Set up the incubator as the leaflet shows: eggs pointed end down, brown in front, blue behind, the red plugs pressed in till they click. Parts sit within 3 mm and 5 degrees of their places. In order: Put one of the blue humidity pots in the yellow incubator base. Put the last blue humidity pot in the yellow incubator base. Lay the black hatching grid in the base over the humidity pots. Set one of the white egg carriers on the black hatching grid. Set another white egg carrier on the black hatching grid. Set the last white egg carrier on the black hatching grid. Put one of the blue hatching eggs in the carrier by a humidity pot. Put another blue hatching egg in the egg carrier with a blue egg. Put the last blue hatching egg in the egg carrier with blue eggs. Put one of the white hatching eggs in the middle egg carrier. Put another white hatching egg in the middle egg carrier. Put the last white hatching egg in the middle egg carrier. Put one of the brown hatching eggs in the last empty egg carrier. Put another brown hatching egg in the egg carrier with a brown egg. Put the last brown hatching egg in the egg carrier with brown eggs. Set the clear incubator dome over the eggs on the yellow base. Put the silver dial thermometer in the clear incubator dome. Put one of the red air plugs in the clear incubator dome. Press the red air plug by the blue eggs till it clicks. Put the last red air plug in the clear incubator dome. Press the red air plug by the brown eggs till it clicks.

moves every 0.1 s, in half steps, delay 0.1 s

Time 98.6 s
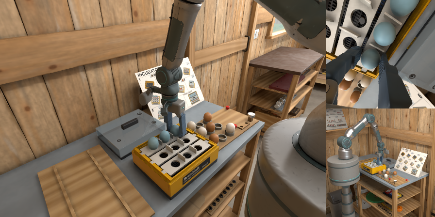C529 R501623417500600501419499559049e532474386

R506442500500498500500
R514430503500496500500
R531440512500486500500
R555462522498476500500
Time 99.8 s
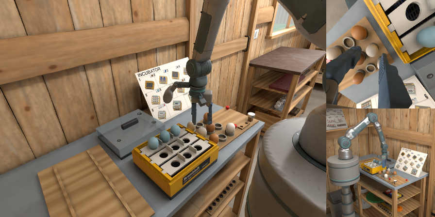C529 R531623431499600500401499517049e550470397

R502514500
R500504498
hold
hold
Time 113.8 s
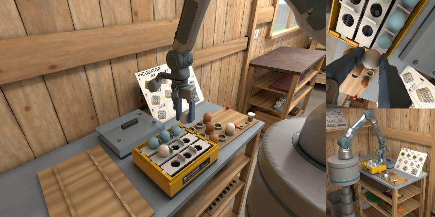C529 R511609419500600501419500559041e541462383

R461476401
R470504418498498502500
R478532440
R488556465
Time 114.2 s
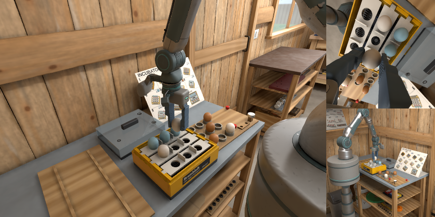C529 R502606400500600501419499559041e536457371

R495560484500500500500
R501550492
R502532496
R502514498
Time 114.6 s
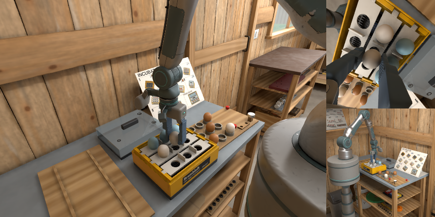C529 R500617396500600501419500558041e529465373

hold
hold
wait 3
R504496498
hold
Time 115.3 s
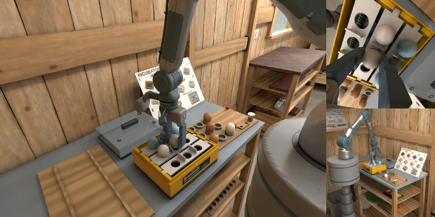C529 R500619396500600501419500558041e528466374

hold
hold
R504504500
R504512500
R504518500
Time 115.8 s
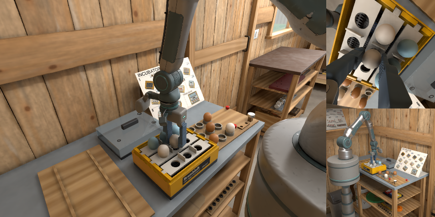C529 R500620396500600501419500558041e528466374

R502518498
R502510498
hold
R502500498500500500497
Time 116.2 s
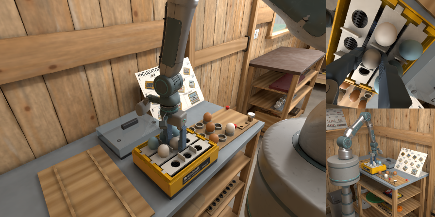C529 R500623396500600501419500558041e526469376

hold
hold
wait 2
R502500498500500502508
hold
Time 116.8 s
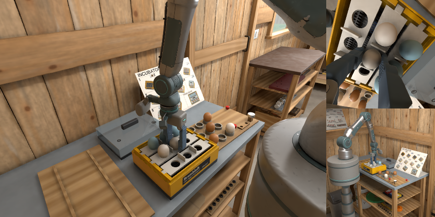C529 R500623396500600500419500558040e526469376

hold
hold
R504496500
R502496500
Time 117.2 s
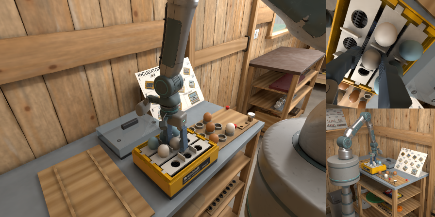C529 R500623396500600500419499558048e526469376

hold
R500498500
hold
hold
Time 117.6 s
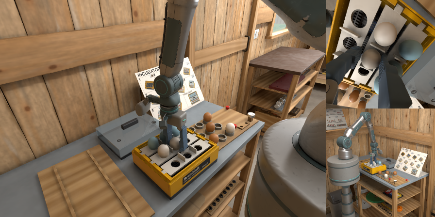C529 R500623396499600500419499558048e526469376

hold
R502480498
R504462500
R510440505500500500500
R521432512
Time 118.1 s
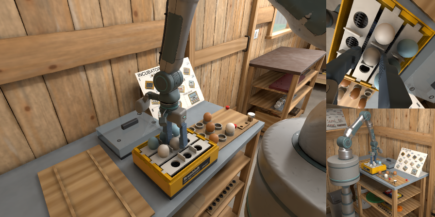C529 R500619396499600500419499558048e528467375

R544442529
R569466543
R588494556
R596512561
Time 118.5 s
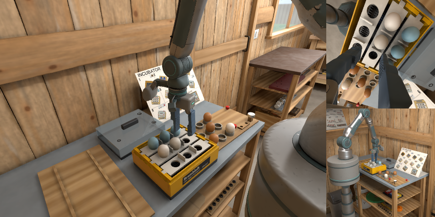C529 R510610402499600500419499558048e537459375

R598522563500502498500
R598522563
R598524563
R600524563
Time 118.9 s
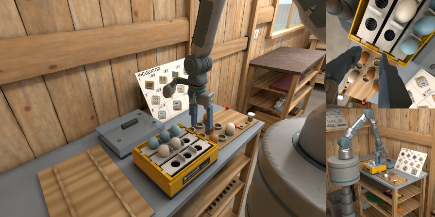C529 R529614415500600500419500559048e547460386

R600524565
R598524565502502500500
R596522565
R596524563
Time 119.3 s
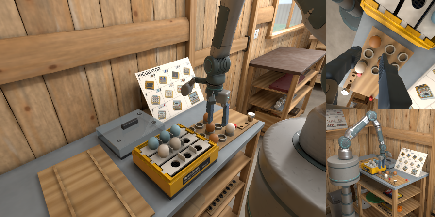C529 R549619428499600500420499560048e560465397

R588524558
R575524549
R550520534
R529516518
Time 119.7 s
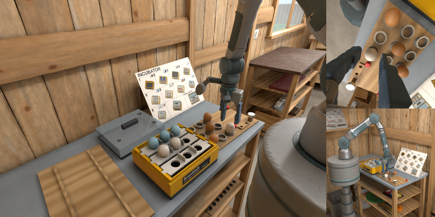C529 R566624439499600500420499560048e573470406

R512508505
hold
hold
R498498498
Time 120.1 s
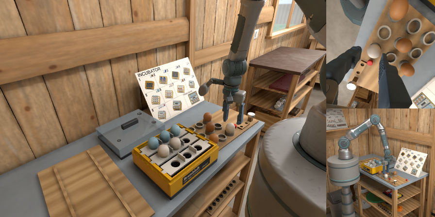C529 R569626441500600500420500560048e575472408

hold
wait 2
R498498498
R496498498
hold
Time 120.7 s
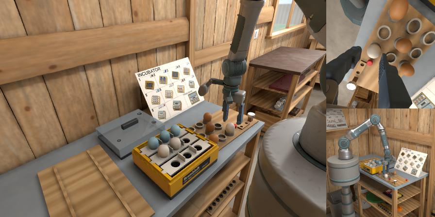C529 R568626441500600501420500560048e575472408

hold
hold
R500510498
R500522498500502500500
R500538498
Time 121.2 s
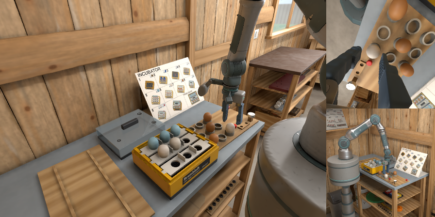C529 R568627441500600501420500560048e575473408

R500544498
R500540494
R500528496
R500516496
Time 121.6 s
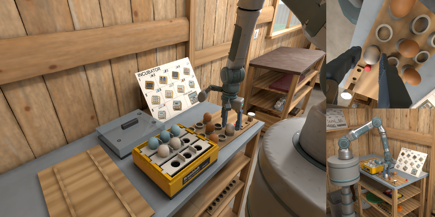C529 R568635441500600500420500560048e574480412

R502512496
hold
hold
hold
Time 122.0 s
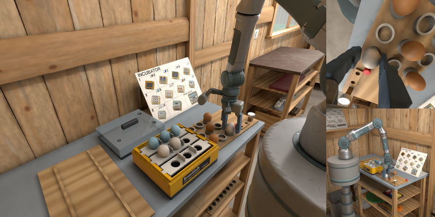C529 R568638440500600500420500560048e574483414

R500498498500500500490
hold
hold
hold
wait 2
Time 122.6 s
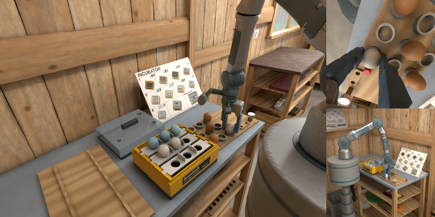C529 R568638440500600500420500560041e574483414

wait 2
R498482498
R496464496
R483444487
R466434476
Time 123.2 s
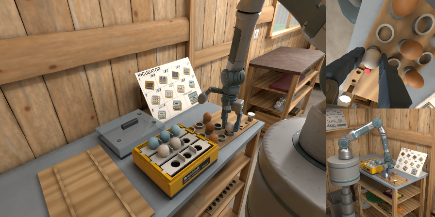C529 R568636440500600500420500560041e574480412

R439440460
R419454448
R408466439498498500500
R406468439
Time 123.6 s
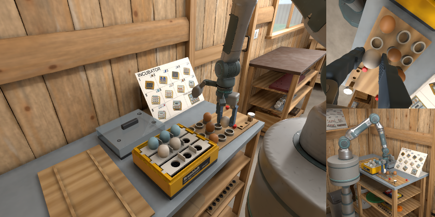C529 R557625434500600501420500560041e567470404

R406468437500498500500
R406468439
R406468439
R408470439
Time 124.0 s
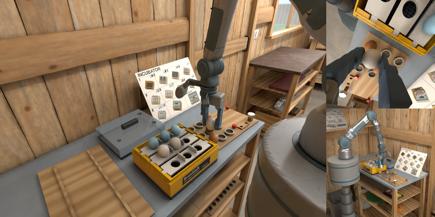C529 R538619422500600501420500559041e553464394

R408472441500498502500
R412476444
R427498453
R446520464
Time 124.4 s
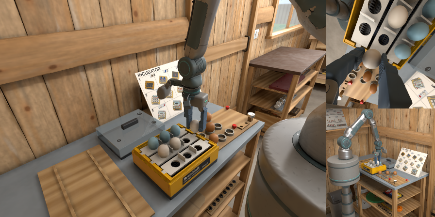C529 R519613410500600501419500559041e543461382

R471532480498498500500
R489526491
R500514498
hold
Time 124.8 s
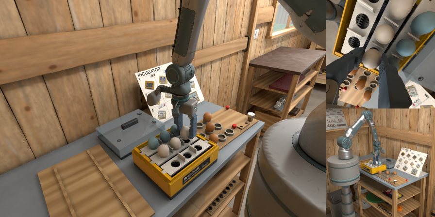C529 R511618406501600500419500558041e535465381

R502498498500500502500
hold
hold
hold
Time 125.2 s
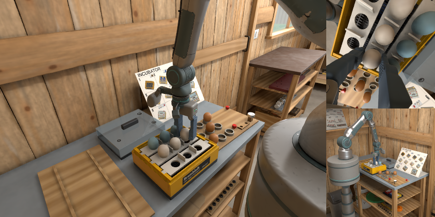C529 R511619405500600500419500558041e535466382

hold
R504496500
R506496500
hold
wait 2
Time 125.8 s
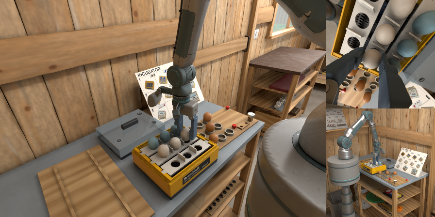C529 R512619406500600500419500558041e535466382

R504504498
R504512500500502500500
R504518500
R502518500
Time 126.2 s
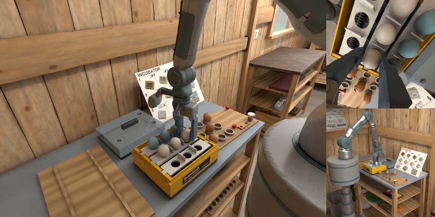C529 R512621406500600500419500559041e535467382

R502510498
R502502498
R502500498502500500497
hold
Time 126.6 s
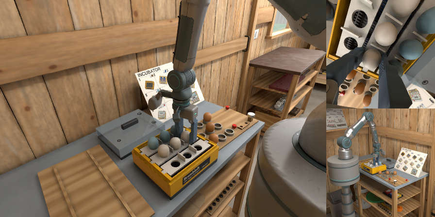C529 R512623406500600500419500559041e534469384

hold
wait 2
R502500498500500502508
hold
hold
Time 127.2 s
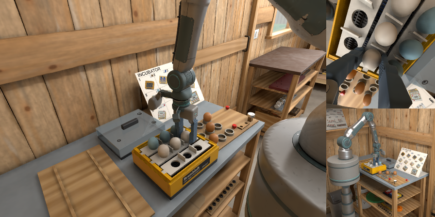C529 R512623406500600501419500559040e534469383

hold
hold
R502496500
hold
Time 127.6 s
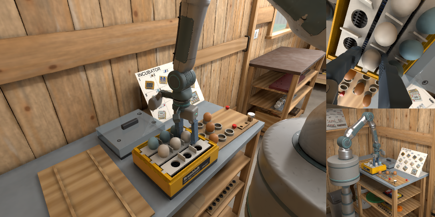C529 R512623406500600501419499559049e534469384

hold
hold
R502482500
R502462500
R504438498
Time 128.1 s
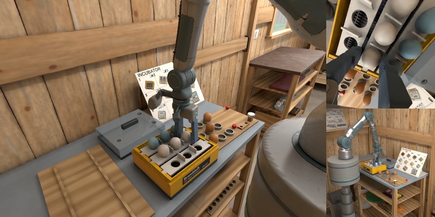C529 R512621406500600501419499559049e534468383

R512426501
R531434512
R554456524
R580494536
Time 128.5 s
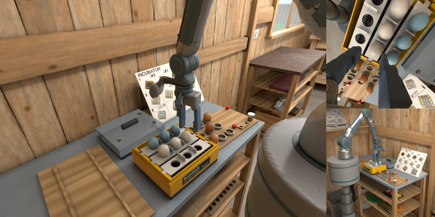C529 R515609407499600501419499559049e541458378

R593524545498502498500
R599544545
R595550543
R580556534502502500500
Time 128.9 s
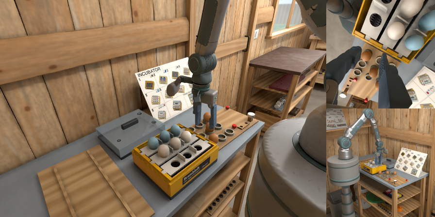C529 R533614416500600500420500559049e550460387

R560558526
R533548514
R514534505
R504516498
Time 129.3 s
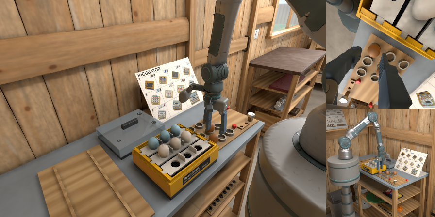C529 R544625421500600500420500560049e555468398

hold
hold
hold
hold
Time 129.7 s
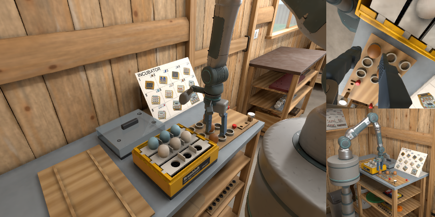C529 R544626421500600501420500560049e555470399

hold
hold
R498498498
hold
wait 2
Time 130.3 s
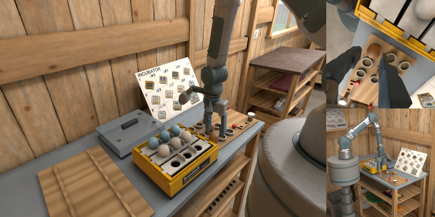C529 R544626421500600501420500560049e555470399

R502510500
R502524500
R500538498
R500544498
R500540498
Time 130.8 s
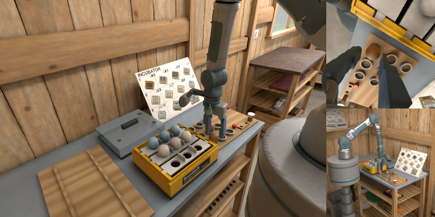C529 R544631421500600500420500560049e553474402

R502530498
R502518496
R502510496
R502504496
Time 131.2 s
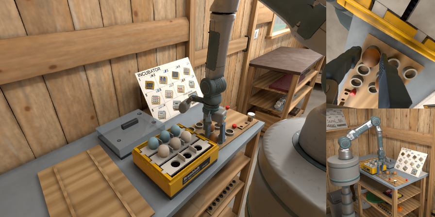C529 R544638421500600500420500560049e552480405

R502500498
hold
R502498498500500500490
hold
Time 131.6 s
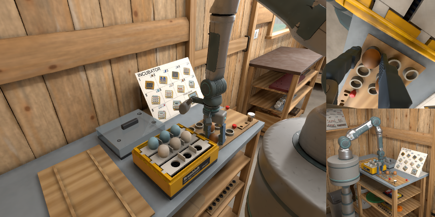C529 R544638421500600501420500560049e552481405

hold
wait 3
R500482500
R500462498
R500434496
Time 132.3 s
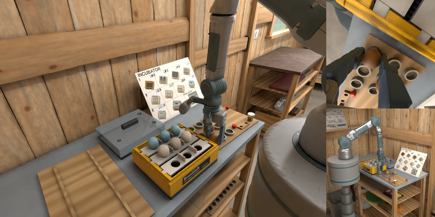C529 R544638421500600500420500560041e552480405

R497418490
R482414477
R465424459
R444440440498498500500
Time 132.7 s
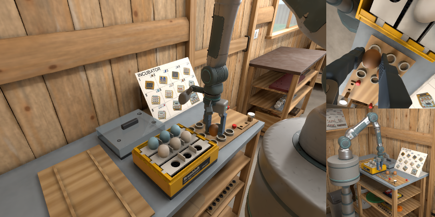C529 R543623419500600501420499560041e554467397

R431454425
R424464416
R422470414500498500500
R422474412
